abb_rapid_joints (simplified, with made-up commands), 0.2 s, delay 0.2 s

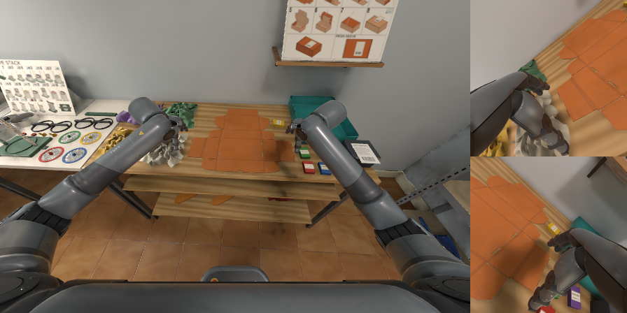R joints 23 40 -19 110 30 -82 34, 613 -249 927, -2 1 -100, 100 1 -2, 96, tips 17 -13 122, 29 106 123, 6 107 125, -18 107 121. L joints 29 52 -30 110 38 -75 42, 623 238 932, -2 -1 -100, -100 4 2, 96, tips 17 13 122, 29 -106 123, 6 -107 125, -18 -107 121. Torso joints 647. Base. Head 0 50. Camera 131 0 1397, 64 0 -77, 0 -100 0
T_ROB_R: MoveAbsJ [22.7,40.4,-19.1,110.0,29.7,-81.6,33.7], v10, fine, tool0;
T_ROB_R: g_MoveTo 96.0;
T_ROB_R: Set_thumb [16.9,-12.8,121.9];
T_ROB_R: Set_index [29.1,106.0,123.5];
T_ROB_R: Set_middle [5.6,107.0,124.6];
T_ROB_R: Set_ring [-18.0,106.9,121.1];
T_ROB_L: MoveAbsJ [29.3,52.0,-30.0,109.6,37.8,-74.7,42.1], v10, fine, tool0;
T_ROB_L: g_MoveTo 96.0;
T_ROB_L: Set_thumb [16.9,12.7,121.9];
T_ROB_L: Set_index [29.1,-106.0,123.5];
T_ROB_L: Set_middle [5.6,-106.9,124.6];
T_ROB_L: Set_ring [-18.0,-107.0,121.0];
Set_torso [647.3];
Set_base [0.0,0.0,0.0];
Set_head [0.1,50.1];

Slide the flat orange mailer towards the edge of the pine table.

T_ROB_R: MoveAbsJ [37.3,31.6,-26.5,85.3,24.7,-81.2,41.6], v500, fine, tool0;
T_ROB_R: Set_thumb [16.8,-12.7,121.9];
T_ROB_R: Set_index [29.1,105.9,123.5];
T_ROB_R: Set_ring [-18.0,106.8,121.1];
T_ROB_L: MoveAbsJ [46.7,35.6,-40.0,80.4,34.3,-75.4,46.1], v600, fine, tool0;
T_ROB_L: Set_thumb [16.8,12.6,122.0];
Set_base [-0.1,0.0,0.0];
